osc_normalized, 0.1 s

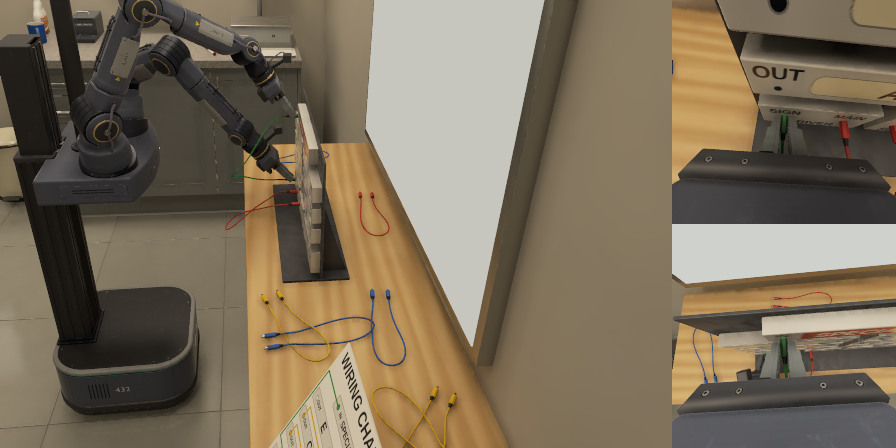R 596 -109 315, 58 0 -82, -1 -100 -1, 10. L 598 -24 61, 69 0 -73, -1 -100 -1, 11. Base. Camera 437 -1812 950, 15 85 -51, 99 -16 4

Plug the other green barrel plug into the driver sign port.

[-0.001, 0.003, 0.000, 0.000, 0.000, 0.000, 0.99, -0.009, 0.000, 0.000, -0.004, 0.005, 0.000, 0.99, 0.000, 0.000, 0.000]
